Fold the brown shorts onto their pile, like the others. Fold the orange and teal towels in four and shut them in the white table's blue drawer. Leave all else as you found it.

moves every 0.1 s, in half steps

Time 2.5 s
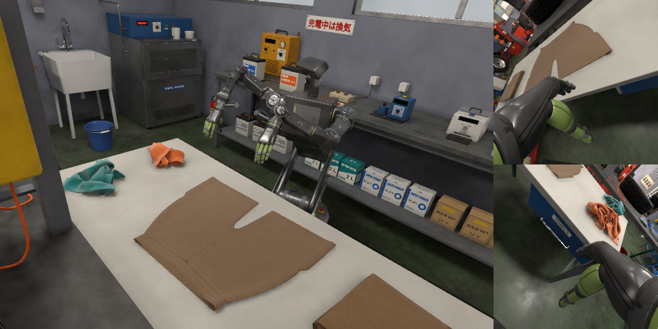C528 R472675668500600500454499411096t515488623i521606624m504606625r487607622l472604602e502605759 L534661575500600500546500589096t515512623i521394624m504394625r487393622l472396602e617643598

R502498501 L502498501
E509499
E533495
R503496499 E566489
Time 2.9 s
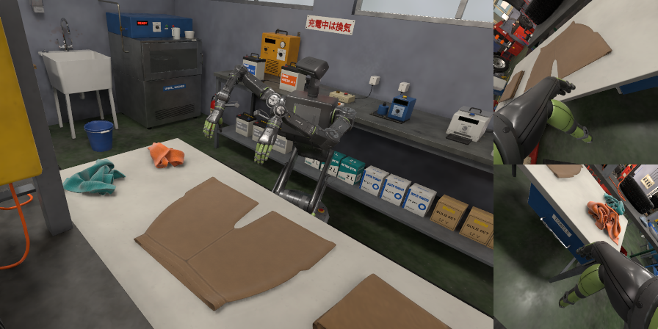C528 R471675668500600500454500411096t515488623i521606624m504606625r487607622l472604602e502605759 L534661575500600500546500589096t515512623i521394624m504394625r487393622l472396602e616643598

E598484
E621481
E629480
E622481
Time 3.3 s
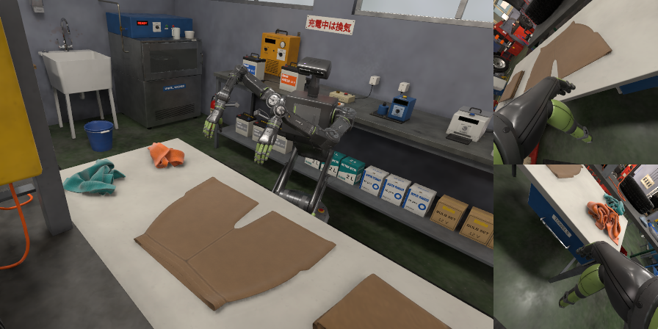C528 R471675668500600500454500411096t515488623i521606624m504606625r487607622l472604602e502605759 L534661575500600500546500589096t515512623i521394624m504394625r487393622l472396602e616643598

E599484
E566490
hold
hold
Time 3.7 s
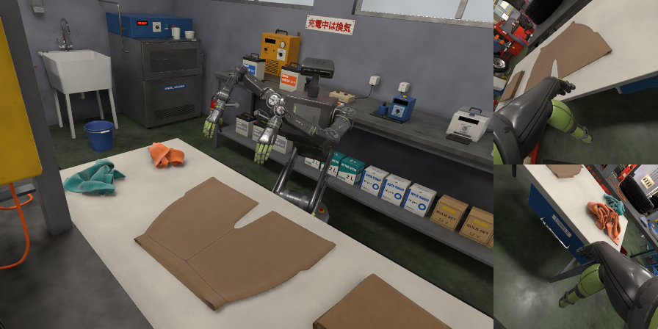C528 R471675668500600500454500411096t515488623i521606624m504606625r487607622l472604602e502605759 L534661575500600500546500589096t515512623i521394624m504394625r487393622l472396602e616643598

hold
hold
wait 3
E494512
E481538
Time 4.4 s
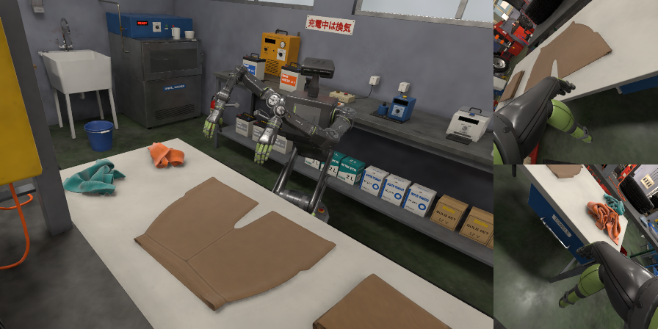C528 R471675668500600500454500411096t515488623i521606624m504606625r487607622l472604602e502605759 L534661575500600500546500589096t515512623i521394624m504394625r487393622l472396602e616643598

E465570
E454594
E452600
E460584
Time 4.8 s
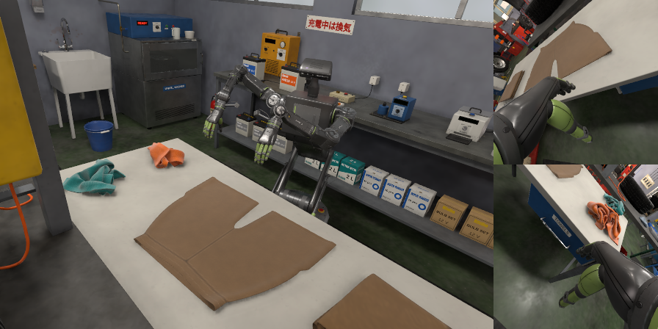C528 R471675668500600500454500411096t515488623i521606624m504606625r487607622l472604602e502605759 L534661575500600500546500589096t515512623i521394624m504394625r487393622l472396602e616643598

E475552
hold
hold
hold
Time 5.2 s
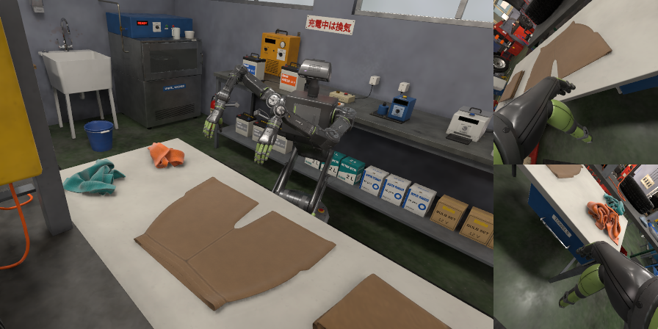C528 R471675668500600500454500411096t515488623i521606624m504606625r487607622l472604602e502605759 L534661575500600500546500589096t515512623i521394624m504394625r487393622l472396602e616643598

hold
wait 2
L503496501
R503490501e500494500 L503490501e498492501
R503478501e500482500 L503480501e498482501
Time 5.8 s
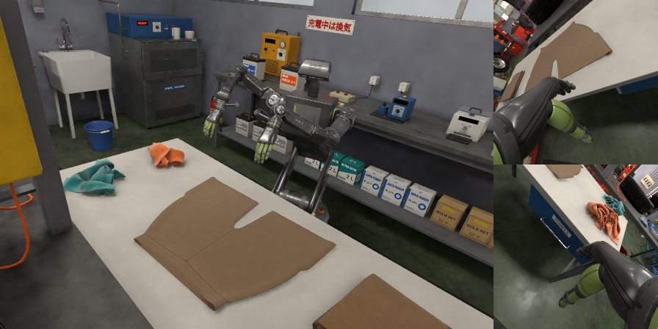C528 R472674668500600500454500411096t515488623i521606624m504606625r487607622l472604602e502605759 L534660575500600500546500589096t515512623i521394624m504394625r487393622l472396602e616643598

R503466501e500468500 L503468501e498470501
R503458501e500462500 L503458501e498460501
R503450501e501460502 L503448501e496454502
R502446499e501458502 L503446501e496452502
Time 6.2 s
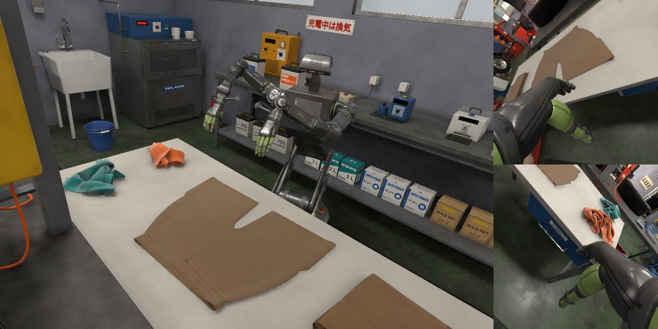C528 R472664668500600499454499411096t515488623i521606624m504606625r487607622l472604602e502597760 L534650575500600500546500589096t515512623i521394624m504394625r487393622l472396602e616634598

R502452499e500458500 L503452501e498456501
R503458501e500460500 L503458501e498460501
R503458501e500462500 L503460501e498460501
R503460501e500462500 L503460501e498460501
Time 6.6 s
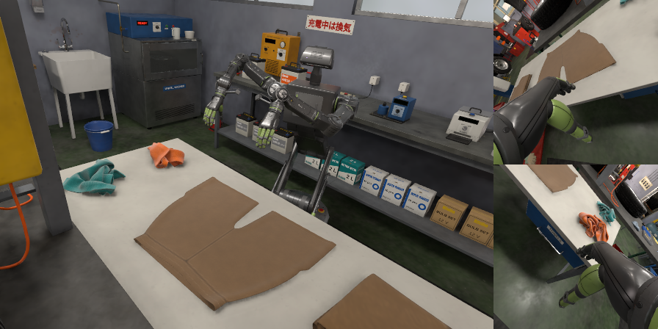C528 R471655668500600500454500411096t515488623i521606624m504606625r487607622l472604602e502587759 L534641575500600500546500589096t515512623i521394624m504394625r487393622l472396602e616625598

R503460501e500462500 L503460501e498462501
R503462501e500464500 L503460501e498462501
R503462501e498466501 L503462501e498464501
R503458501e498464501 L503460501e498462501
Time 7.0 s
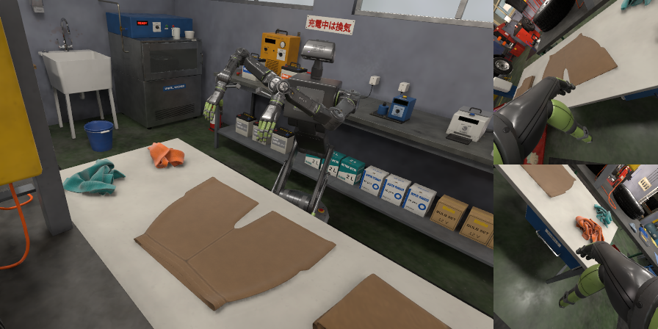C528 R471646668500600500454500411096t515488623i521606624m504606625r487607622l472604602e502579759 L534633575500600500546500589096t515512623i521394624m504394625r487393622l472396602e616617598

R503458501e500460500 L503458501e498460501
R503462501e500462500 L503460501e498462501
R503462501e498464501 L503462501e498464501
R503458501e498462501 L503458501e498460501
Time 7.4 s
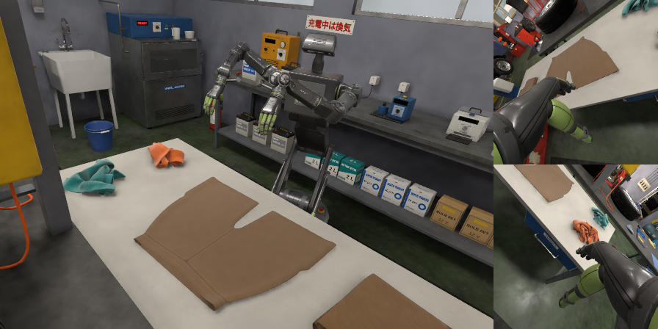C528 R471638668500600500454500411096t515488623i521606624m504606625r487607622l472604602e502570759 L534624575500600500546500589096t515512623i521394624m504394625r487393622l472396602e616608598

R503458501e498460501 L503460501e498460501
R503468501e496460497 L503468501e500464500
R504480500e496474497 L505480502e500478500
hold
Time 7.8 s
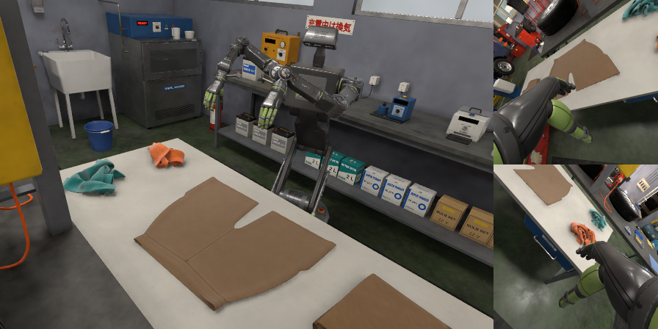C528 R472633668500600500454500411096t515488623i521606624m504606625r487607622l472604602e502562759 L534619575500600500546500589096t515512623i521394624m504394625r487393622l472396602e617601598

L503498501
hold
hold
hold
R503496501 B501500500
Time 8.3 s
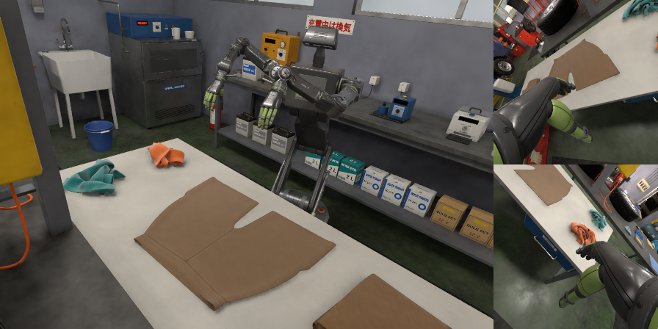C528 R472633668500600500454500411096t515488623i521606624m504606625r487607622l472604602e502562759 L534619575500600500546500589096t515512623i521394624m504394625r487393622l472396602e616601598

B505499500
B511498500
B518498500
B525497500
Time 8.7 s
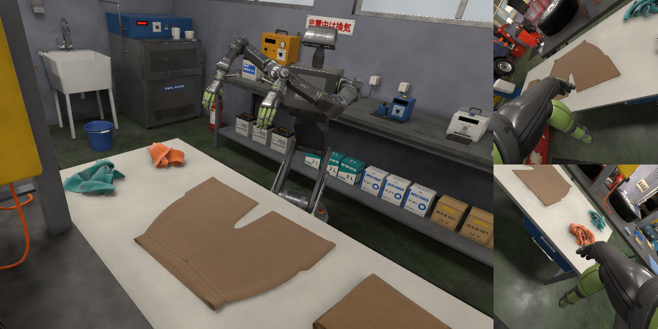C528 R469632665500600499454499411096t515488623i521606624m504606625r487607622l472604602e499562756 L532618573500600500546500589096t515512623i521394624m504394625r487393622l472396602e614601594

B532496500
B538495500
B543494499
B548493499
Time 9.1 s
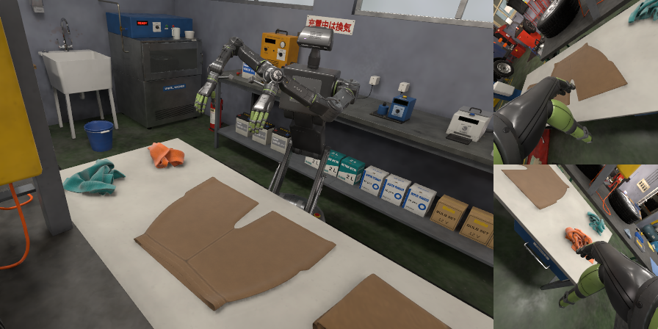C528 R460632651500600499454499411096t515488623i521606624m504606625r487607622l472604602e490562742 L522618559500600500546500589096t515512623i521394624m504394625r487393622l472396602e604601581

B552493500
B555493500
B557492500
B558492500
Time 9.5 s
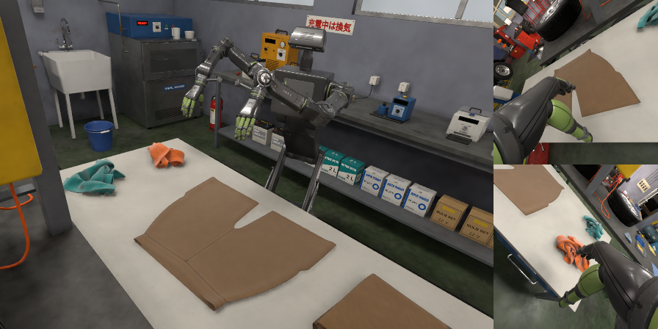C528 R446632631500600500454500411096t515488623i521606624m504606625r487607622l472604602e476562722 L508619538500600500546500589096t515512623i521394624m504394625r487393622l472396602e590601561

B559492500
B559492499
B559492499
B557493499
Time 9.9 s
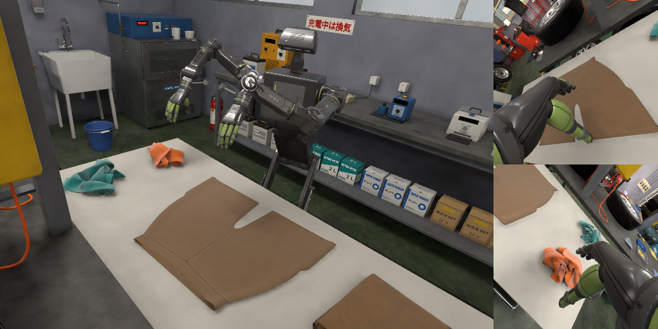C528 R430633610500600500454500411096t515488623i521606624m504606625r487607622l472604602e461562701 L492619517500600500546500589096t515512623i521394624m504394625r487393622l472396602e575601539

B555493500
B551493500
B547494500
B542494499
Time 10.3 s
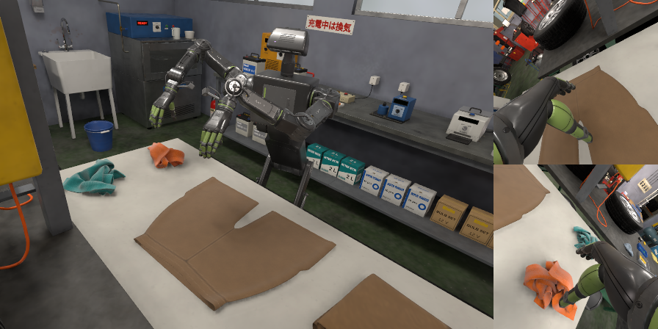C528 R417633590500600500454500411096t515488623i521606624m504606625r487607622l472604602e448562682 L479619498500600500546500589096t515512623i521394624m504394625r487393622l472396602e562601520

B536495499
B530496500
B524497500
B517497500
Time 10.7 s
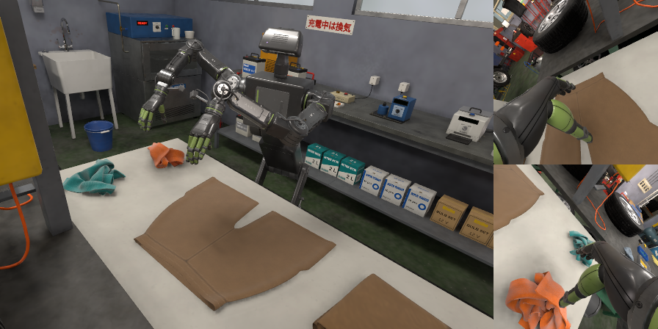C528 R409633579500600500454500411096t515488623i521606624m504606625r487607622l472604602e441562671 L471619486500600500547500589096t515512623i521394624m504394625r487393622l472396602e554601508

R504496503 B510498500
hold
hold
hold
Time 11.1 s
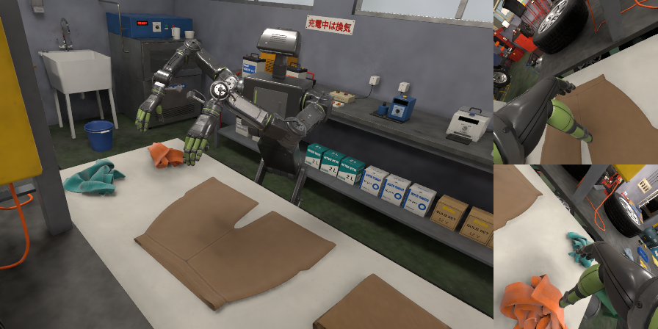C528 R407632577500600499454500411096t515488623i521606624m504606625r487607622l472604602e439562669 L469618485500600500546500589096t515512623i521394624m504394625r487393622l472396602e552601506

hold
hold
hold
hold
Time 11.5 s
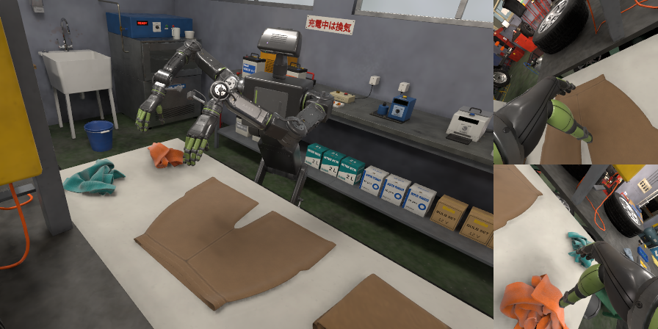C528 R407633577500600500454500411096t515488623i521606624m504606625r487607622l472604602e438562669 L469619485500600500546500589096t515512623i521394624m504394625r487393622l472396602e552601507

hold
hold
hold
E502498
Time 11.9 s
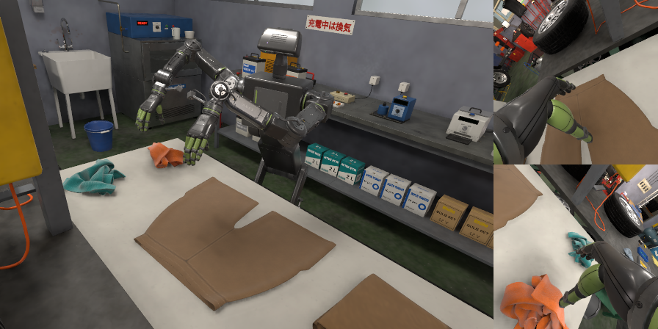C528 R408632577500600500454500411096t515488623i521606624m504606625r487607622l472604602e439562669 L469618485500600500547500589096t515512623i521394624m504394625r487393622l472396602e552601506

E514481
E532457
E545439
E544441
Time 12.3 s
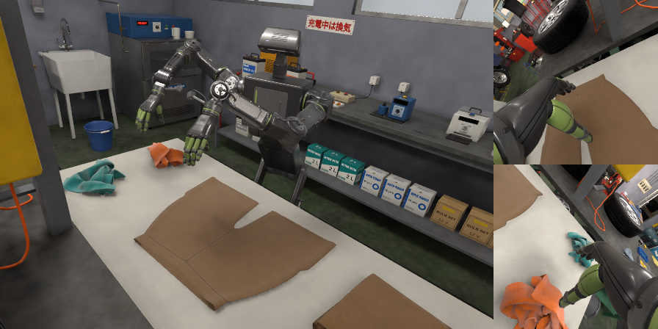C528 R407632577500600500454500411096t515488623i521606624m504606625r487607622l472604602e439562669 L469619485500600500546500589096t515512623i521394624m504394625r487393622l472396602e552601506

hold
hold
hold
hold
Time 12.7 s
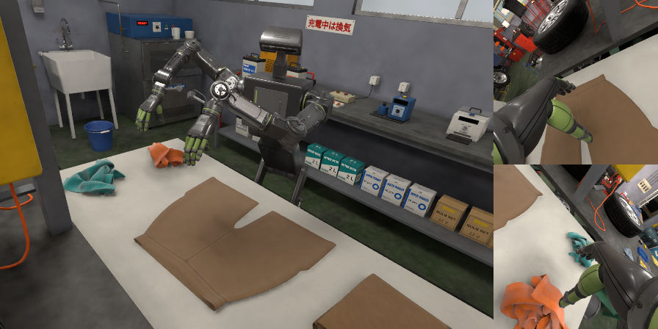C528 R407632577500600500454500411096t515488623i521606624m504606625r487607622l472604602e439562669 L469619485500600500547500589096t515512623i521394624m504394625r487393622l472396602e552601506

hold
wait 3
Re495516505
Re493530510
Re492532508
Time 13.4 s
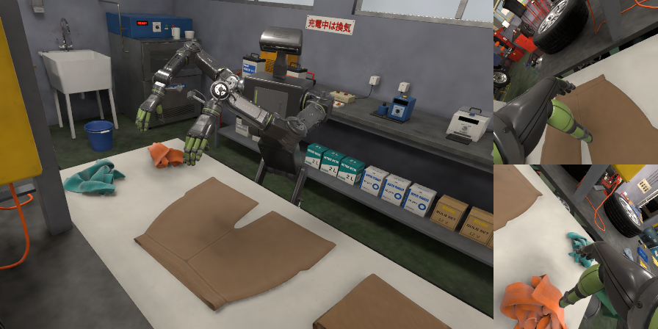C528 R408632577500600499454499411096t515488623i521606624m504606625r487607622l472604602e438565670 L469619485500600500547500589096t515512623i521394624m504394625r487393622l472396602e552601507

R513498494500498500500 L515500500500504500500
R532498481500494500500 L534500497500510500500e534508482
R551498467500488500500e480524487 L557504490500516500500e562504468
R565500457500486500500 L572510488500522500500e580512465
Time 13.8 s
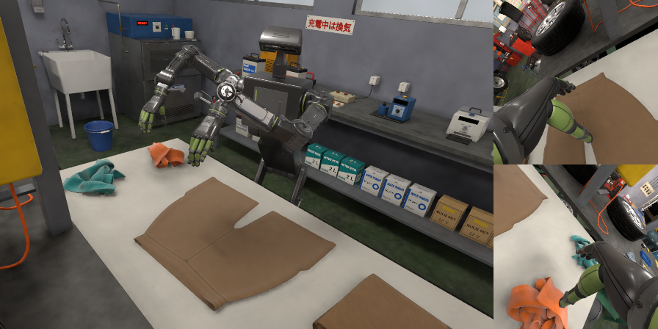C528 R413633573500600499458500409096t515488623i521606624m504606625r487607622l472604602e435570669 L476619484501600500553500585096t515512623i521394624m504394625r487393622l472396602e560602502

R574502452500484500500 L582514488500526500500e587524470
R579506449500480500500 L586516488500530500500
R579508449500480500500 L588520488500530500500
R578512451500480500500 L586524488502530499500
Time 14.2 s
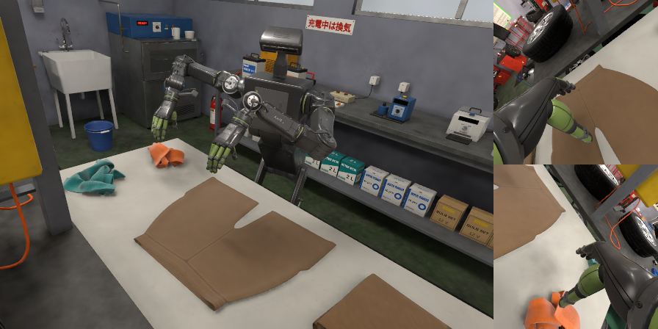C528 R428634564500600500469500405096t515488623i521606624m504606625r487607622l472604602e427584661 L492623481500600499568500574096t515512623i521394624m504394625r487393622l472396602e581609497

R576514452500480500500 L584524489502532499500
R574514454500480500500 L582526488500532500500e585534505
R573516457500480500500 L579530486500530500500
R574520459500480500500 L578532489500530500500
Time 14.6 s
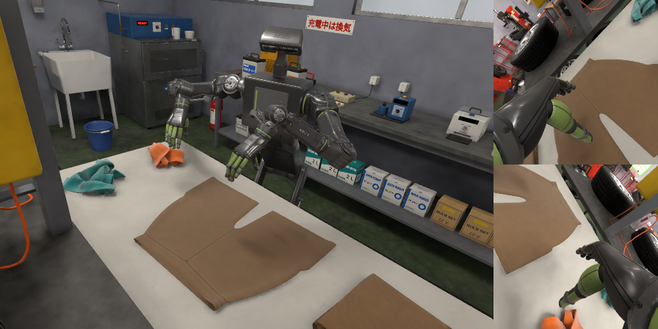C528 R445638552500600500486500401096t515488623i521606624m504606625r487607622l472604602e421612644 L511630478500600500585500553096t515512623i521394624m504394625r487393622l472396602e600616498

R572520459500480500500 L576532489500530500500
R568522462500480500500 L573534488500530500500
R563524466500480500500 L570536489500530500500
R561526466498480501500 L566538490502530499500
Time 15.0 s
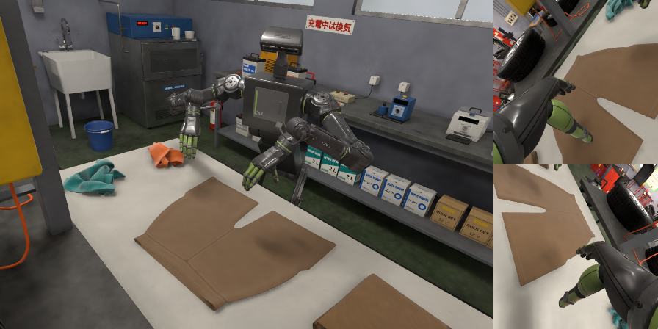C528 R460643543500600500501500400096t515488623i521606624m504606625r487607622l472604602e423624628 L527638475500600499595500532096t515512623i521394624m504394625r487393622l472396602e617619502

R560528469498480501500 L564540491502530499500
R556530472499480498500 L561540489500532500500
R555530474499480498500 L559540490500532500500
R554530477500480500500 L557542490500530500500
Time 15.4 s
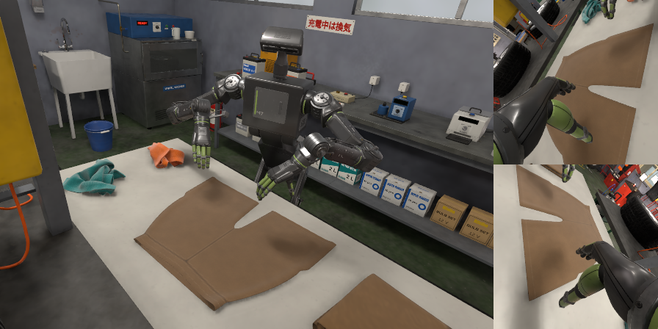C528 R473650536500600500517500401096t515488623i521606624m504606625r487607622l472604602e427632617 L541647472499600500600500509096t515512623i521394624m504394625r487393622l472396602e628621507

R550532478500480500500 L556544491499530498500
R548534478498480501500 L554544491499532498500
R547536481498478501500 L552544492498532501500
R543536484500478500500 L550544492498530501500
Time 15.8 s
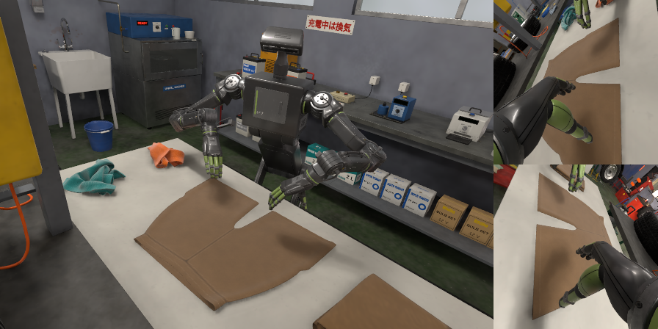C528 R483658531499600500533500405096t515488623i521606624m504606625r487607622l472604602e432638609 L553658470499600500599501485096t515512623i521394624m504394625r487393622l472396602e633623511

R542540486499476498500 L545550491499530498500
R540550489499474498500 L542554493499532498500
R535556492500474500500 L536556494500530500500
R529556494498474501500 L532554495500526500500
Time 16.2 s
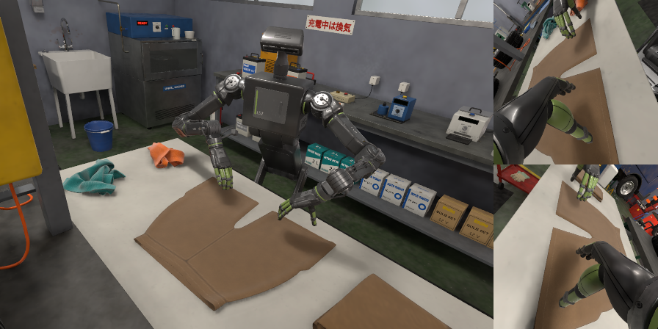C528 R492669528500600501550501414096t515488623i521606624m504606625r487607622l472604602e437643606 L563670468499600500593501463096t515512623i521394624m504394625r487393622l472396602e632626512

R524550497498478499500 L526548497499522498500
R518540499499484498500 L518538497499518498500
R513524501500490500500 L510522499500512500500
R504508501
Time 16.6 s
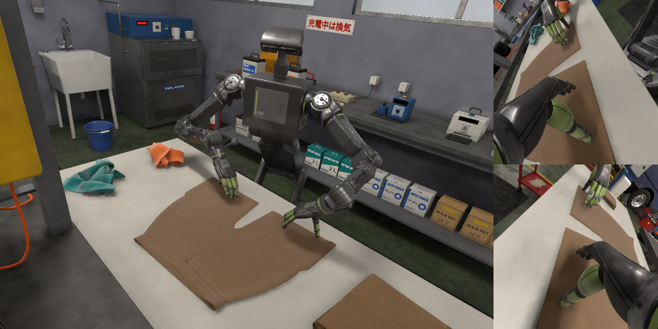C528 R497678526500600500561500421096t515488623i521606624m504606625r487607622l472604602e439646605 L567679467499600501587501450096t515512623i521394624m504394625r487393622l472396602e630628512

L501498502
hold
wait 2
L499496502
R497496505 L499494502
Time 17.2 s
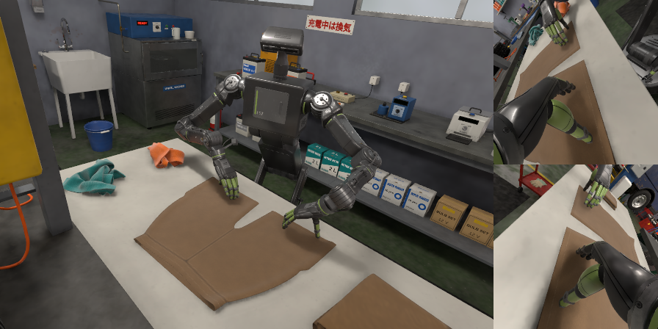C528 R497679526500600500561500421096t515488623i521606624m504606625r487607622l472604602e439646605 L567679467500600501587501450096t515512623i521394624m504394625r487393622l472396602e629628512

hold
L499496504
hold
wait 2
R501500502 L499500502
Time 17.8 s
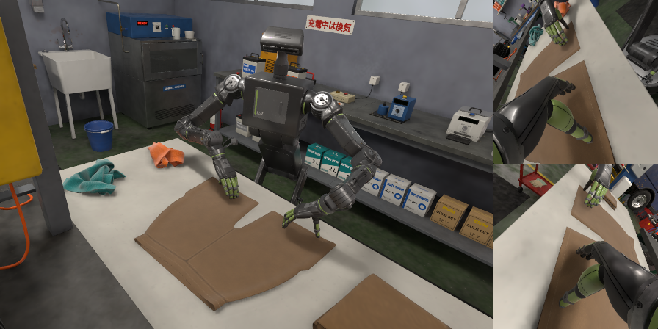C528 R496678527500600500561500421096t515488623i521606624m504606625r487607622l472604602e439646606 L567678467499600501587501450096t515512623i521394624m504394625r487393622l472396602e630628512

R501502502 L499502502
R499504502 L499502502
R499504502 L499502502
R499502502 L501502502
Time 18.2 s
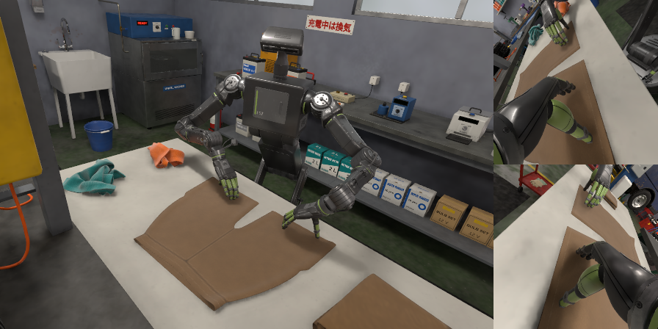C528 R496679527500600500561500421096t515488623i521606624m504606625r487607622l472604602e439646606 L567679467499600501587501450096t515512623i521394624m504394625r487393622l472396602e629628512

R499502502 L501502502
R501502502 L499502502
R501502502 L499502502
R501502502 L499502502
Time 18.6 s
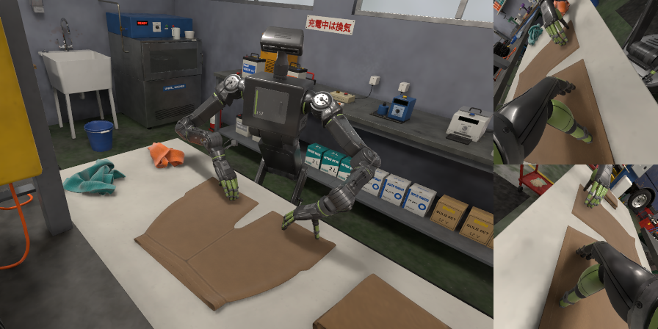C528 R496680527500600500561500421096t515488623i521606624m504606625r487607622l472604602e439646606 L567680467499600501587501450096t515512623i521394624m504394625r487393622l472396602e629629512

R499504502 L501502502
R499504502 L501502502
R499504502 L499502502
L499502502
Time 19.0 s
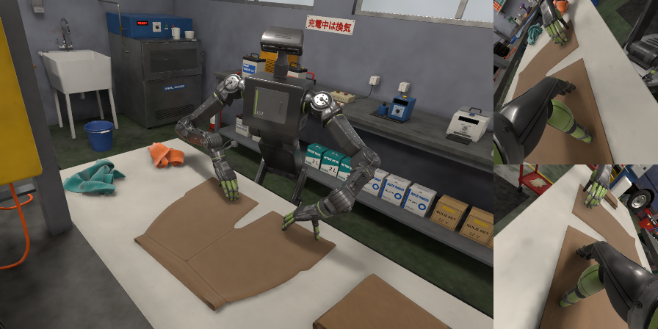C528 R496681527500600500561500421096t515488623i521606624m504606625r487607622l472604602e440647607 L567681467499600501587501450096t515512623i521394624m504394625r487393622l472396602e629629512

L501502502
R499504502 L501502502
L499502502
L499504502
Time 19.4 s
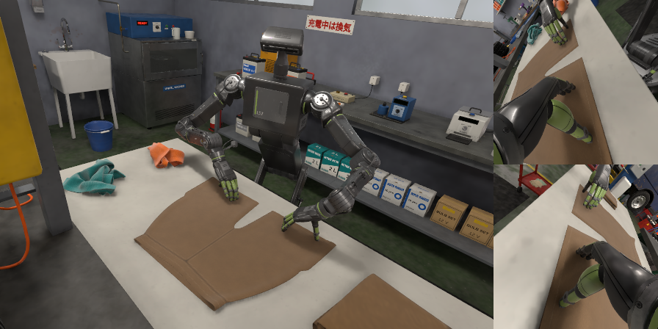C528 R496681526500600499561499421096t515488623i521606624m504606625r487607622l472604602e440647607 L567682467499600501587501450096t515512623i521394624m504394625r487393622l472396602e629629512

hold
hold
R499502504 L501502502
R504502507 L504502505499502498500
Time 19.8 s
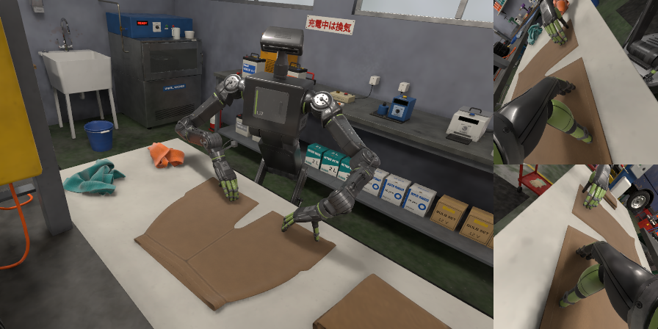C528 R496681527500600499561499421096t515488623i521606624m504606625r487607622l472604602e440647607 L567683467499600501587501450096t515512623i521394624m504394625r487393622l472396602e629630512

R508504512 L507502510
R513504517m500500501 L510502514
R517502522 L513502517
R519502524502502501500 L516502519499502498500
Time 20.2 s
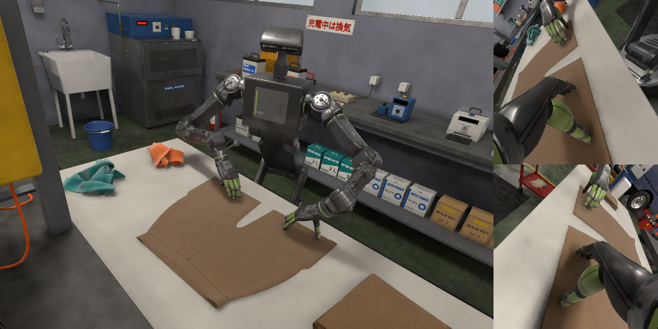C528 R499681530500600499561499421096t515488623i521606624m503608625r487607622l472604602e440648608 L569683469499600500586501450096t515512623i521394624m503393625r487393622l472396602e631629513

R519504524 L518502520m501501501
R522504525m502498501 L518502520499502498500
R520504526502500499500 L516504520499504498500m502502501
R520504528m502497501 L517504518
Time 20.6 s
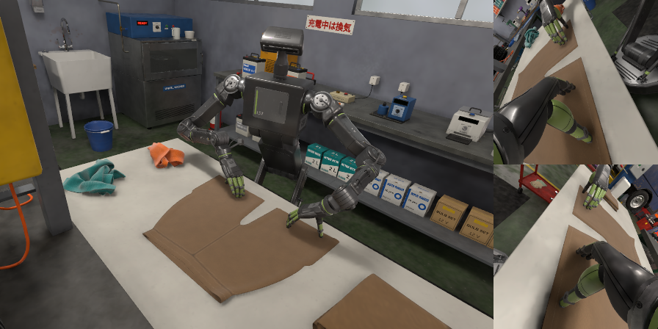C528 R503681534500600499560499420096t515488623i521606624m503608626r487607622l472604602e441649610 L573683473499600500586501448096t515512623i521394624m503392625r487393622l472396602e636628516

R520504528502502501500t501499500 L518502520
R522504525m502496500 L518502520499502498500
R522504525 L516504520t501501500m501503501
R520504526m502496500 L518502520499504498500
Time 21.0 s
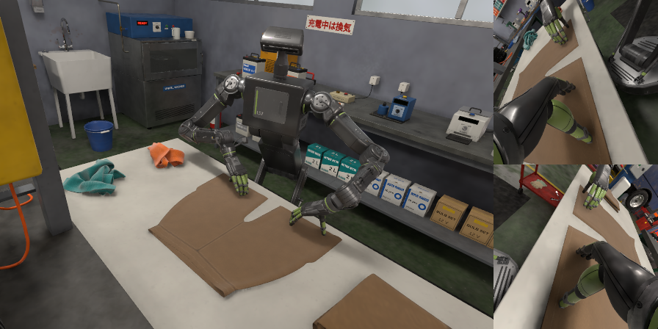C528 R508681539500600499559499419096t515487623i521606624m504607625r487607622l472604602e443651612 L576683476498600500585501448096t515512623i521394624m504393625r487393622l472396602e640627518

R520504526502502499500 L518502520
R522504525m502497501 L516504520
R522502527 L518504520501502496500
R522504527502500501500t501501501 L518502520
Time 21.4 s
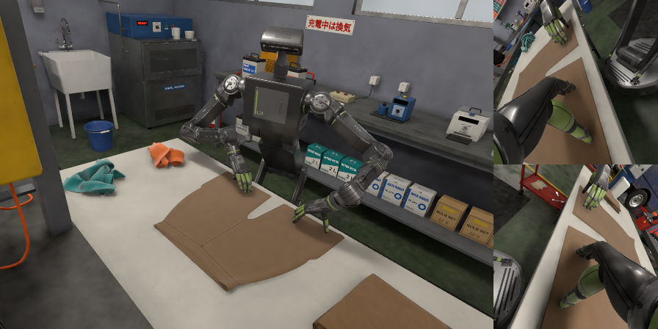C528 R511681543500600498558499418096t515487623i521606624m504606625r487607622l472604602e444653613 L579683479498600500584501446096t515513623i521394624m504393625r487393622l472396602e644625521

R520504526502502501500 L518504520499502496500
R519504524t500502501 L516504519499504498500m501503500
R519504522 L515502517
R514504519 L513502515t499500500
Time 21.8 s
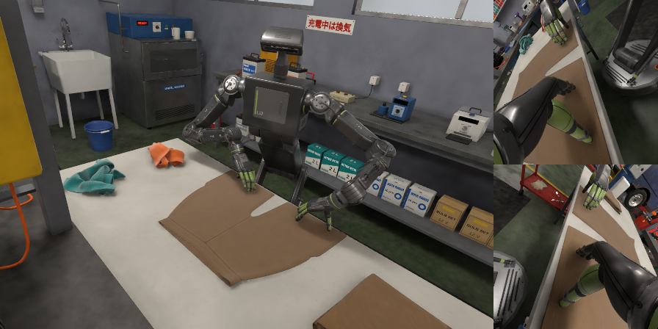C528 R516682547500600498557499418096t515488623i521606624m504606625r487607622l472604602e447655615 L583683483499600500584501445096t516513623i521394624m504394625r487393622l472396602e647623523

R511502516504500499500 L508502512t499499500
Rm501498501 L504502507
R502504506
Lm501502501
hold
